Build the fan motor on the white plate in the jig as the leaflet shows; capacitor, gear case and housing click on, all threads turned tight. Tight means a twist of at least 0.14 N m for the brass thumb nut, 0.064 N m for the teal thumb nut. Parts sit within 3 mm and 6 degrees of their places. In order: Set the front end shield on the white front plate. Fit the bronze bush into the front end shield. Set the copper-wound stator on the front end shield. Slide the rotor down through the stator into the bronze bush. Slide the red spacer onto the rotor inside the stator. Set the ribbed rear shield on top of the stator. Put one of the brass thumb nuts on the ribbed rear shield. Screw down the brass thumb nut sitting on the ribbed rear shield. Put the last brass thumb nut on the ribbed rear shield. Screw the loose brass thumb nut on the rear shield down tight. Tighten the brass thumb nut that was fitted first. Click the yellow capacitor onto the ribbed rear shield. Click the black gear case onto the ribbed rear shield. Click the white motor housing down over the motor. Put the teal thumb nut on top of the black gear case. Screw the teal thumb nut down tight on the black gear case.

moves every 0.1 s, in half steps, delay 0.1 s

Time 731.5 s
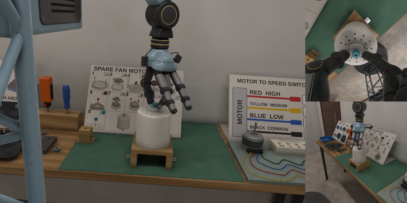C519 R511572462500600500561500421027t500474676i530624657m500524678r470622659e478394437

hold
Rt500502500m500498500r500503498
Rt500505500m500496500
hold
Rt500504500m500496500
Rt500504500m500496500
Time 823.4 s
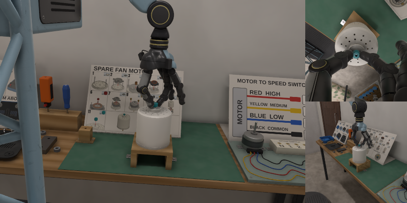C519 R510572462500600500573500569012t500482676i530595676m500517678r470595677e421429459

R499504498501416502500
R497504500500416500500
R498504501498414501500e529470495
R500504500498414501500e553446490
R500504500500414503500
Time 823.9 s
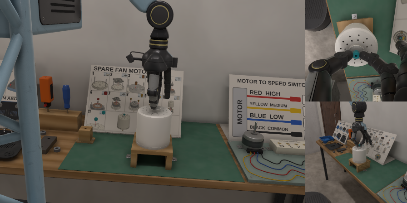C519 R510572462500600500503500600012t500481676i530595676m500517678r470595677e427423458

R499504498501414502500
R496504501500416500500
R497504500500416500500m500490497
R500504500498414501500
R500504500498414501500
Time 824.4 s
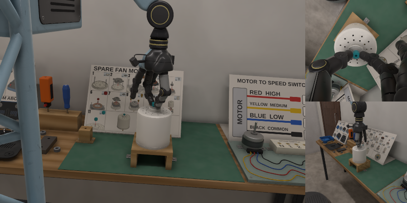C519 R510572462500600500433500574012t500481676i530595676m500517678r470595677e432418456

R497504500500414500500
R497504500501414502500
R500504500500416503500
R498506501498414501500
R497504500500412500500
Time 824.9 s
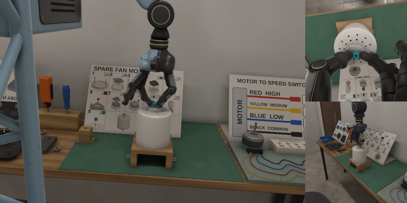C519 R510572462500600500400500505012t500481676i530595676m500517678r470595677e437414455

R497504500501412502500
R499506498500412503500
R499506498498412501500
R497504500501410502500
R496504498501410502500
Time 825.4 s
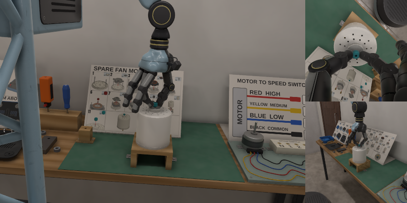C519 R510572462500600500427500432012t500481676i530595676m500517678r470595677e444408452

R499504498500412503500
R499506498498410501500
R497506500500408500500
R499504498501406502500
R499504498500404503500
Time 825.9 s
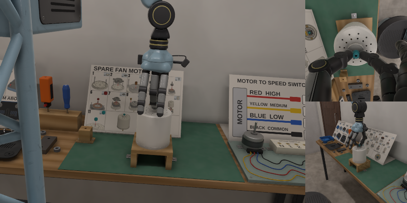C519 R510572462501600500501500400012t500481676i530595676m500517678r470595677e454403449

R497506500500402503500
R497504500500402503500
R497504500501418502500
R499506498501456502500
R497504500500486500500
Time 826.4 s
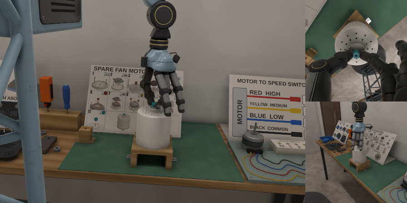C519 R510572462500600500572500431012t500481676i530595676m500517678r470595677e464398444

hold
hold
hold
R500500500
hold
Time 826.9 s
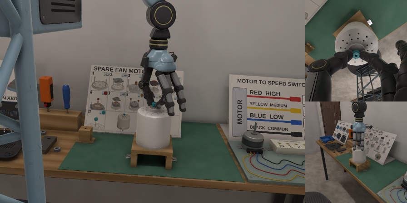C519 R510572462500600500574500432012t500481676i530595676m500517678r470595677e463398445

hold
hold
R500500500
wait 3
Rt500505499m500493498
Rt500502499m500497499
Rt500499500m500501500
hold
Rt500499500m500501500
Rt500499500
Rt500497500m500503500
Rt500494500i500510495m500506500r500510495
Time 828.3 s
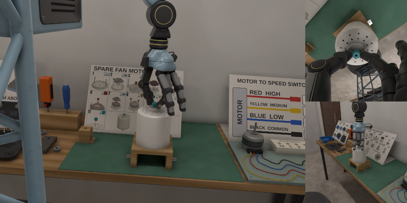C519 R510572462500600500574500432017t500479676i530595676m500519678r470595677e463398445

Ri500517491m500505500r500517491
Ri500519489m500503500r500521487
Ri500516489r500519487
Ri500512491r500513490
Ri500510492r500508493
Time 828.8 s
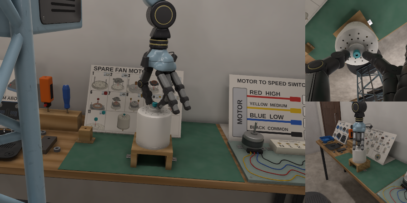C519 R510572462500600500574500432027t500474676i530616664m500524678r470619662e463398445

Rr500503497
Ri500503497r500505496
Rr500505496
R500500500500508500500r500504496
R500502500500542500500i500504497r500501499
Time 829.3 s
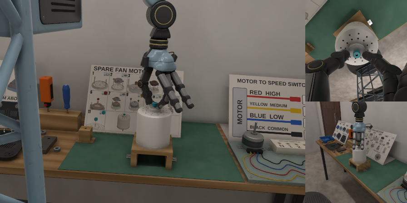C519 R510572462500600500573500432027t500474676i530622660m500524678r470624657e463399445

R499502498500580500500r500502498
R497502500500598500500i500503497
R499502498500598500500r500503497
R502500499499594498500
R502500499499592498500
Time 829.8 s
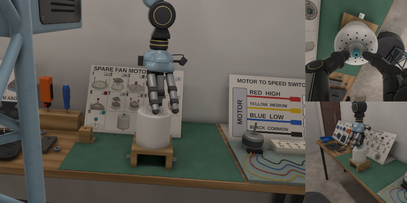C519 R510572462499600500507500400027t500474676i530625657m500524678r470623659e452404450

R498500501499590498500
R498500501499588498500
R500500500499586498500
R500500500500586497500
R500500500499588498500
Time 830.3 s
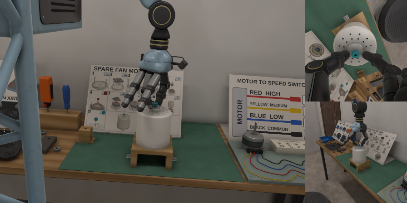C519 R510572462499600500432499427027t500474676i530625657m500524678r470622659e442410453

R502500499500588500500e464528512
R501500502500584500500
R500500500499582498500
R500500500499584498500
R500500500499584498500
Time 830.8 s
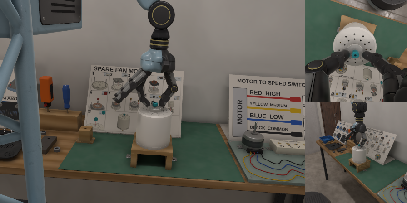C519 R510572462499600500401499490027t500474676i530625657m500524678r470622659e435415455

R500500500500584500500
R500500500502584499500
R502500499500582497500
R500500500499582498500
R500500500500584500500
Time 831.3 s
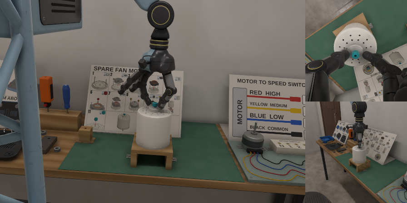C519 R510572462500600500427500568027t500474676i530625657m500524678r470622659e430420457

R500500500500584500500
R502500499500584500500
R500500500500584500500
R500500500499584498500
R500500500499582498500
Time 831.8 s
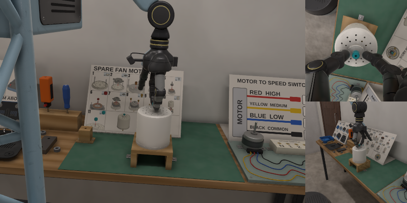C519 R510572462499600500496500600027t500474676i530625657m500524678r470622659e427423458

R500500500500582500500
R500500500500584500500
R503500500500584500500
R500500500499584498500
R500498500499584498500e487512503
